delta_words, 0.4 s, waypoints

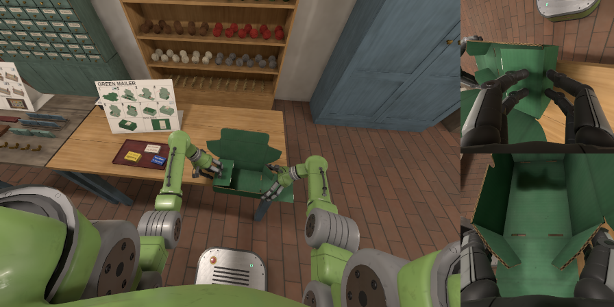R 170 774 359, -68 73 8, 13 2 99, 126, tips 19 -86 139, 18 85 140, -18 85 140, -18 -84 140. L -70 721 380, 48 87 -8, -86 49 14, 27, tips 19 22 147, 18 -22 146, -18 -22 147, -18 21 147. Base. Camera 808, 0 82 57, 100 0 0

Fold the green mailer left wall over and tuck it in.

R away 1 tipaway 0t500504502i500498501m500500500r500500500 L down 17 away 2 tipaway 1 tipleft 10 close 1t500500500i500500500m500502500r500500500 B500500500
